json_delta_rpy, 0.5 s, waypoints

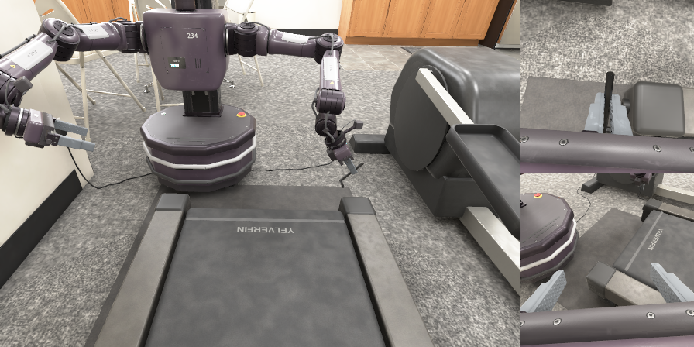R 605 -159 486, -45 73 -52, 82 56 8, 110. L 386 606 266, 1 56 -83, 100 0 1, 8. Camera 1282 281 844, -83 0 -56, -1 100 1

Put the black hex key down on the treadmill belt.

{"right": {"position": {"x": 0.2, "y": 0.1, "z": -0.1}}, "left": {"position": {"x": 46.4, "y": -52.0, "z": -4.1}, "rotation": {"roll": -18.9, "pitch": 0.4, "yaw": 0.0}, "grip": 0.00}}
